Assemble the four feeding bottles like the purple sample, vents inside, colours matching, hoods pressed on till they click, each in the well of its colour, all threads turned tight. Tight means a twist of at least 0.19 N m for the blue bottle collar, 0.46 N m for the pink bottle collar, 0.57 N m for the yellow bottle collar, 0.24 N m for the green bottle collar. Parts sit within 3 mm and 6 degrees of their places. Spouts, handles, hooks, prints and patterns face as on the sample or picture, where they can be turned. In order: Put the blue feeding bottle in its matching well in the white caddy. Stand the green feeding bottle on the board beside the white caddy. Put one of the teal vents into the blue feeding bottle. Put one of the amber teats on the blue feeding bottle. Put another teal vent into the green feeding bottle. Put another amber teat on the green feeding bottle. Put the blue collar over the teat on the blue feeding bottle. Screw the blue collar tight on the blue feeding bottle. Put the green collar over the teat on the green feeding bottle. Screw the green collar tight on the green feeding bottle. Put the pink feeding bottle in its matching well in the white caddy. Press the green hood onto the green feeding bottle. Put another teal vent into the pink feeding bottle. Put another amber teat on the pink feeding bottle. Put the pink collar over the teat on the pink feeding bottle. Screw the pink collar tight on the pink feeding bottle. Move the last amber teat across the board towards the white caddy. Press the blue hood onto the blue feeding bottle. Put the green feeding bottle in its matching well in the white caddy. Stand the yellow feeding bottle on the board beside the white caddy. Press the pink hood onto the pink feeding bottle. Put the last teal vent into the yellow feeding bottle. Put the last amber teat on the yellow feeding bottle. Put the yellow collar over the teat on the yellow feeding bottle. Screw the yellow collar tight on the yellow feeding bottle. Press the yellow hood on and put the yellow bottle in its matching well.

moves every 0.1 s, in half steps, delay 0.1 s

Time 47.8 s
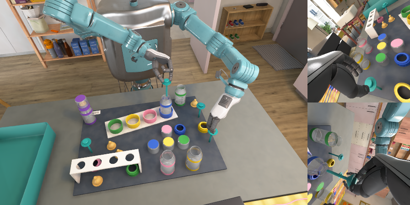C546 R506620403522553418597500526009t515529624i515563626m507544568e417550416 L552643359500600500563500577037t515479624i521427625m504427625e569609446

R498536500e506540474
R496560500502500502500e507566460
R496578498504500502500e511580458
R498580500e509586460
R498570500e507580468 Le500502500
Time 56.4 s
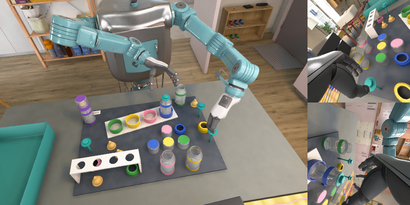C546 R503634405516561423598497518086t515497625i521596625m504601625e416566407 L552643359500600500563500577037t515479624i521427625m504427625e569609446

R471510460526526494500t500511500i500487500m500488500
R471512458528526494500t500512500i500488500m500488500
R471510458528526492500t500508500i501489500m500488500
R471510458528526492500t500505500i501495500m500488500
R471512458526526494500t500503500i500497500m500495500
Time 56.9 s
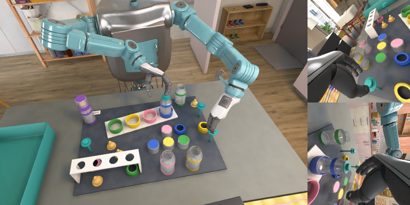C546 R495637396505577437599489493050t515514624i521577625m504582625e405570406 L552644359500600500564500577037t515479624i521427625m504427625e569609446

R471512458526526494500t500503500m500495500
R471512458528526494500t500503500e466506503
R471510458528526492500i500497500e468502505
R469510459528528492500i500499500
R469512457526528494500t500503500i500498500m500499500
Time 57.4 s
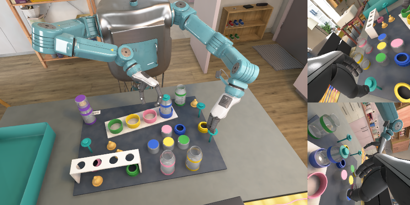C546 R487640386498591458594487467042t515518624i521575625m504576625e397572406 L552643359500600500564500577037t515479624i521427625m504427625e569609446

R469514457526526494500t500501500i500501500
R469514457528526494500
R469512459528526494500t500499500
R469512457526526494500
R469512457526526494500
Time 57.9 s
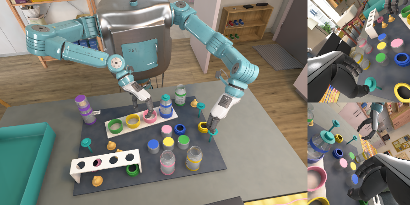C546 R478644376497598482582493443041t515519624i521575625m504575625e391575407 L552643359500600500564500577037t515479624i521427625m504427625e569609446

R469512459526524494500
R469514461520508496500
R469514461512490498500
R467514459504474498500
R469514461500466498500
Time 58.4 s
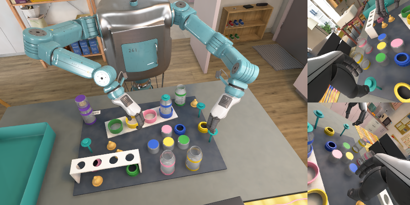C546 R470648366500600500578500437042t515518624i521575625m504575625e387579407 L552643359500600500563500577037t515479624i521427625m504427625e569609446

R469514461500462500500
R469514463500460500500
R469514463500460500500
R469516463498460500500
R471516464498460502500
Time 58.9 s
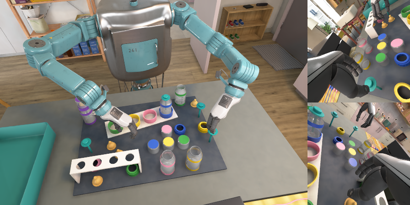C546 R462651356501600500594500466042t515518624i521575625m504575625e385591406 L552643359500600500563500577037t515479624i521427625m504427625e569609446

R471518466498460502500
R475520468500462500500
R478524472500464500500
R484528478498476500500
R488528484
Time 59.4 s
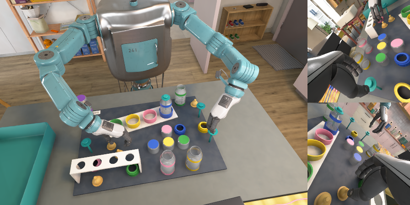C546 R455657348501600500600499499042t515518624i521575625m504575625e394600404 L552643359500600500563500577037t515479624i521427625m504427625e569609446

R492520492
hold
hold
hold
R500512498
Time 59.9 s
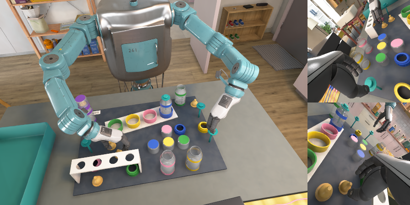C546 R454660346500600500600500501042t515518624i521575625m504575625e395601403 L552643359500600500563500577037t515479624i521427625m504427625e569609446

R500528498e508506498
R502544500
R502548500
R500544500
R498530500
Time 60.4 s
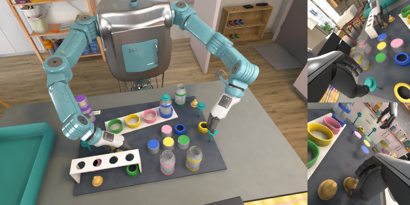C546 R454670346500600500600500501042t515518624i521575625m504575625e397606403 L552643359500600500563500577037t515479624i521427625m504427625e569609446

R500514500500500502500
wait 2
R500500500
hold
Rt500505500i500495500m500495500
hold
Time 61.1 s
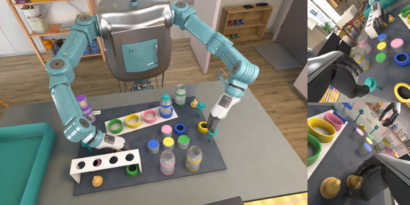C546 R454672346499600500600501501040t515519624i521574625m504574625e398607403 L552643359500600500563500577037t515479624i521427625m504427625e569609446

Rt500505500m500495500
Rt500505500i500495500m500495500
Rt500504500m500495500
Rt500504500i500495500m500495500
Rt500500499i501500500m500495500
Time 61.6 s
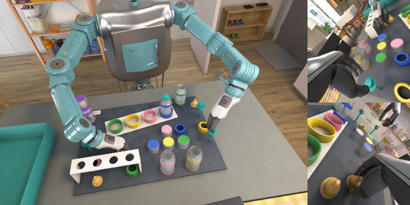C546 R454672346499600500600501501027t515525625i521568625m505566625e398607403 L552643359500600500563500577037t515479624i521427625m504427625e569609446

Rm500495500
Rt500502500i500499500m499500500
Rt501508499i499495499m500500499
Rt501511498i499493498m500499498
Rt501508498m500499499
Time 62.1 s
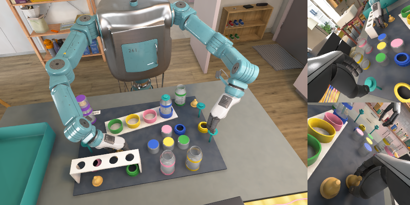C546 R454672346499600500600501501024t515527624i521567625m504564625e398607403 L552643359500600500564500577037t515479624i521427625m504427625e569609446

R500492500t500505499i500495499
R502476502500502500500t500506499i500494499m500499500
R514458514500506500500t500508499i500493499
R533444535500512500500t501509498m500498500
R551440555500514498500i499493498e458448505
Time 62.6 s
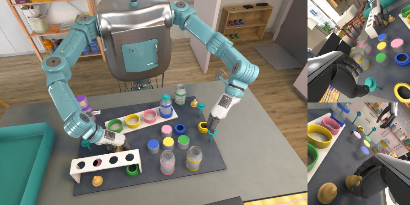C546 R457664349499600500600501497023t514527624i522567626m504563625e393602404 L552643359500600500564500577037t515479624i521427625m504427625e569609446

R561446569500516498500t502511498i499491498
R567452575502516500500t502512497m500497499
R569454577502516500500t502513497i500490497
R571454577502516500500e512442502
R571456577502516498500e522438502
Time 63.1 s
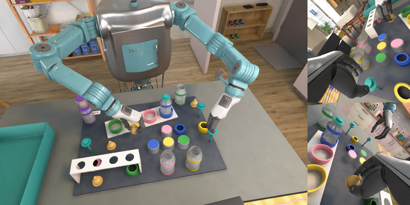C546 R475651368499600500598501482022t515528624i522567625m504562625e390587405 L552643359500600500563500577037t515479624i521427625m504427625e569609446

R569456575500516498500e536434501
R569456575502514500500e544436503
R569454575502516500500e552434505
R569454577502516500500e560436511
R569460577500516498500e566440515
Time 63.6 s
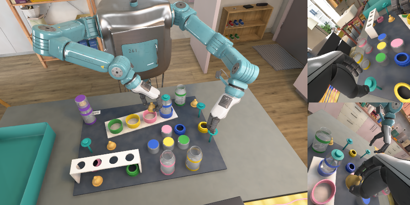C546 R493639387499600500595500469022t515527624i522567625m504562625e402570406 L552643359500600500564500577037t515479624i521427625m504427625e569609446

R567466575500518498500e568444519
R557482561502516500500
R539500541502512500500
R518512522502508498500
R506508506t501509498i499493498m501500500
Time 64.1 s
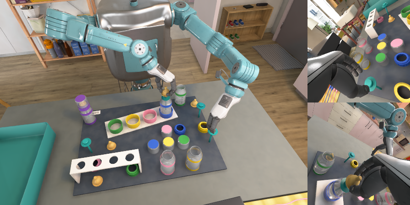C546 R506636401500600500591500458022t515527624i522567625m504562625e416562409 L552643359500600500564500577037t515479624i521427625m504427625e569609446

hold
R500500500500500500500
Rm500499500
L500502500
R496512498 L500512500
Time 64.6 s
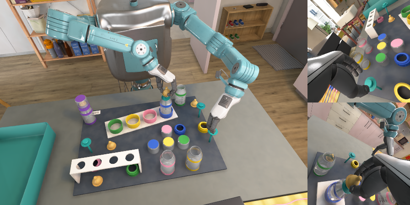C546 R506637401500600500591500457022t515527624i522567625m504563625e416562409 L552644359500600500564500577037t515479624i521427625m504427625e569609446

R494524496498500502500 L500524500
R494528496 L500532500
R498524500500500500500 L498532500
R500514502 L498526500
L500520500
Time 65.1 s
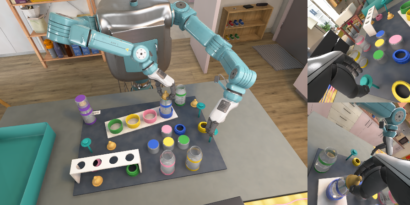C546 R505642400500600500590500457022t515527624i522567625m504563625e416565407 L551651359500600500563500577037t515479624i521427625m504427625e569613446

L500512500
hold
hold
hold
Rt501505499i500496499 Lt500495500i500505500m500505500
Rt500499500i500499500m500499500
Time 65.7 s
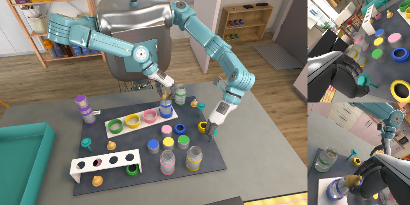C546 R505642401500600500590500457022t515527624i522567625m504563625e416565407 L551652359500600500564500577036t515478624i521428625m504428625e569613446

Ri500501500m500501500 Li500505500m500505500
Rt500498500i500502500m500502500 Lt500496500i500505500m500505500
Rt500498500i500503500m500503500 Lt500496500i500505500m500505500
Rt500497500i500503500m500504500 Li500505500m500505500
Rt500493500i500508500m500511500 Lt500501500i500505500m500500499
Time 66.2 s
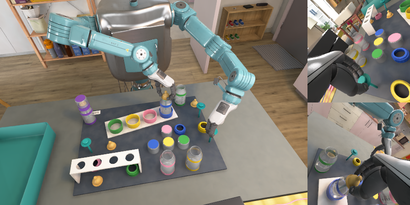C546 R505642401500600500590500457029t514524624i522570626m504565625e416565407 L551652359500600500564500577023t515473625i521436625m504434626e569613446

Rt501494500i499505500 Li500505500m500500499
Lt500497499i500501499m500502499
Lt501491498i500503498m500504499
Lt501490498i499504498
Lt501492498i499504499
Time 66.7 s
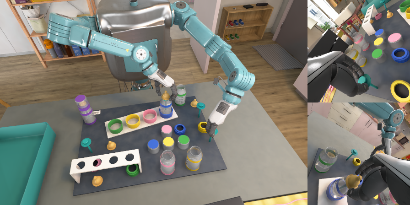C546 R505642401500600500590500457042t515519624i521576626m504575625e416565407 L551652359500600500564500577023t515474624i521437625m504435625e569613446

R500492500 Lt501491498i499505499
R500478498e498482508 L500498500t501489498i500506499m501504499
R496456496 L500490500i500506498
R490434492500502500500 L500474500
R470440477 L494452514500502500500
